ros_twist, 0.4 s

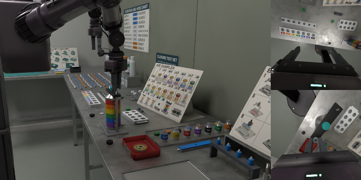R 391 -176 224, 0 0 -100, 82 57 0, 20. L 434 270 366, 0 0 -100, 0 -100 0, 110. Base. Camera 22 -1150 454, 42 88 -23, 90 -43 1

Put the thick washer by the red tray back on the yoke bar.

right_twist: {linear: {x: -0.001, y: -0.001, z: -0.026}, angular: {x: 0.00, y: 0.00, z: 0.00}}
right_gripper: {position: 0.001}
left_twist: {linear: {x: 0.000, y: 0.000, z: 0.000}, angular: {x: 0.00, y: 0.00, z: 0.00}}
left_gripper: {position: 0.110}
cmd_vel: {linear: {x: 0.000, y: 0.000}, angular: {z: 0.000}}
